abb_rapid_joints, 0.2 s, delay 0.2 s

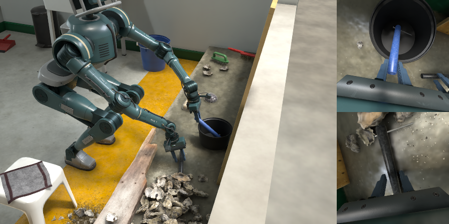R joints 48 2 -89 32 46 -40 -55, 552 -90 200, 34 -1 -94, -91 -26 -33, 36. L joints 57 20 -83 57 -128 60 51, 580 158 310, 26 3 -96, 9 -100 -1, 24. Torso joints 10. Camera 943 -1464 1453, -27 79 -55, 94 33 2
T_ROB_R: MoveAbsJ [47.7,2.0,-89.4,31.6,46.3,-40.2,-54.5], vmax, fine, tool0;
T_ROB_R: g_MoveTo 35.8;
T_ROB_L: MoveAbsJ [56.7,20.0,-83.2,57.5,-127.6,59.5,51.0], vmax, fine, tool0;
T_ROB_L: g_MoveTo 24.1;
Set_torso [9.8];

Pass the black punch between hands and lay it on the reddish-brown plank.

T_ROB_R: MoveAbsJ [47.1,-0.8,-88.5,25.5,47.9,-37.6,-58.0], vmax, fine, tool0;
T_ROB_R: g_MoveTo 0.0;
T_ROB_L: MoveAbsJ [56.2,18.4,-83.1,53.9,-127.3,57.9,49.5], vmax, fine, tool0;
T_ROB_L: g_MoveTo 45.5;
